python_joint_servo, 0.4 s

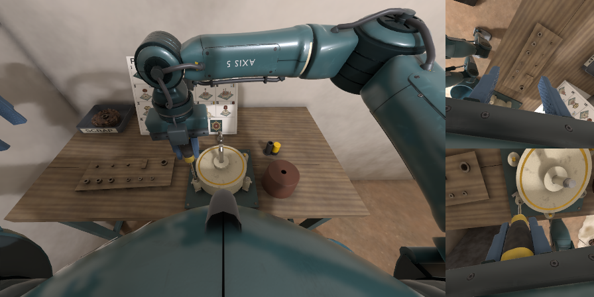R joints 101 1 -90 96 -78 89 -92, 344 85 192, -1 -1 -100, 13 -99 1, 29. L joints 134 86 -103 119 -71 115 -33, 311 389 298, 1 0 -100, 94 34 1, 62. Torso joints 389. Base. Head 0 50. Camera 106 0 493, 64 0 -77, 0 -100 0
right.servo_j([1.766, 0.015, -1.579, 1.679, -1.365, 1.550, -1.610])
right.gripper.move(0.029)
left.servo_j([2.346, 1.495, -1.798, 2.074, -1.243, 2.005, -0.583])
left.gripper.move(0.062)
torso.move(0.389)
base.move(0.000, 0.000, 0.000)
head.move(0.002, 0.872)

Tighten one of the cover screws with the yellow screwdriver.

right.servo_j([1.817, 0.017, -1.640, 1.682, -1.323, 1.481, -0.715])
right.gripper.move(0.000)
left.servo_j([2.346, 1.494, -1.799, 2.074, -1.244, 2.003, -0.583])
